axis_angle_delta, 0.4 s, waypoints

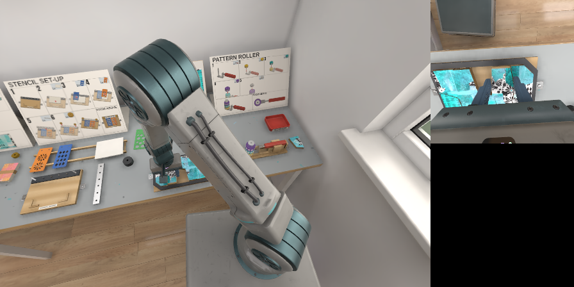R 360 290 848, 0 1 -100, -14 99 1, 44. Base. Camera -5 143 1564, 58 -6 -82, -10 -99 0

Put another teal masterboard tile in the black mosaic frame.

position: 0.4 0.2 -1.2; rotation: 0.00 0.18 0.98 0.3; gripper: 4.2
base: 0.0 0.0 0.0
